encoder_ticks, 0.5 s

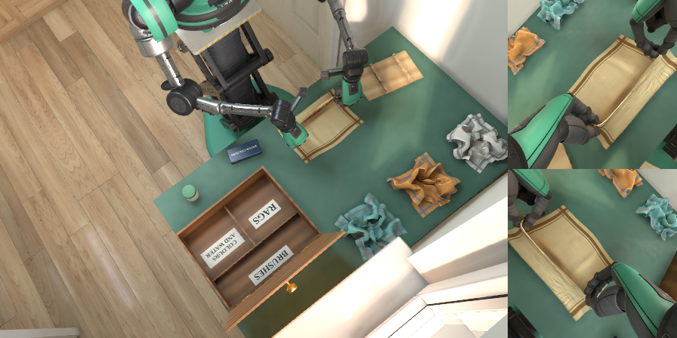R joints 30 10 -39 87 28 -91 26, 426 -19 843, -49 -1 -87, 84 26 -48, 0, tips 16 42 123, 24 55 125, 6 53 124, -10 43 56, -22 42 51. L joints 22 31 -27 95 42 -89 14, 421 192 841, -50 0 -87, -84 26 48, 0, tips 15 -40 125, 25 -49 125, 5 -50 127, -10 -43 56, -22 -42 51. Torso joints 344. Base. Camera 946 -360 2203, -34 11 -93, 59 80 -12
2386,2165,1599,3033,2369,1010,2345,0,16,42,123,24,55,125,6,53,124,-10,43,56,-22,42,51,2297,2406,1736,3128,2527,1037,2206,0,15,-40,125,25,-49,125,5,-50,127,-10,-43,56,-22,-42,51,344,0,0,2048

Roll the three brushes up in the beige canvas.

2437,2139,1596,2914,2408,1021,2318,0,16,49,121,23,51,124,6,50,122,-11,43,56,-21,41,51,2360,2365,1714,3013,2537,1014,2175,1,16,-55,120,22,-42,122,5,-42,123,-10,-43,56,-21,-42,51,345,0,0,2048
